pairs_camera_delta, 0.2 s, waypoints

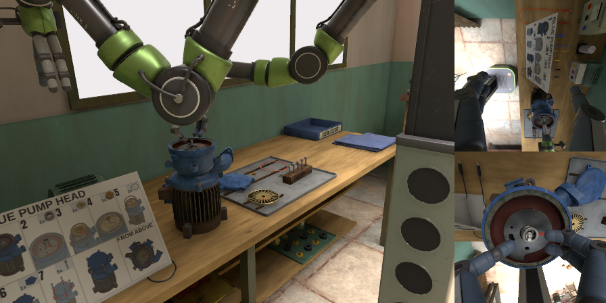R -115 -39 1055, 10 92 37, 60 -35 72, 40, tips 0 -29 129, 12 28 130, -12 28 131. L -358 -141 657, 4 95 31, -62 -22 75, 126, tips 0 75 145, 12 -74 147, -12 -74 147. Base. Camera 592, -4 -95 -31

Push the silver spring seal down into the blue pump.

R: position x=+0 y=+5 z=+2 rotation rx=+0.2 ry=+0.3 rz=+0.2 grip=-3 thumb thumb_x=+0 thumb_y=+2 thumb_z=+0 index index_x=+0 index_y=-1 index_z=+0 middle middle_x=+0 middle_y=+0 middle_z=+0 | L: position x=+0 y=+1 z=+0 rotation rx=-0.2 ry=+0.1 rz=+0.2 | base forward=+0 left=+0 turn_left=+0.0
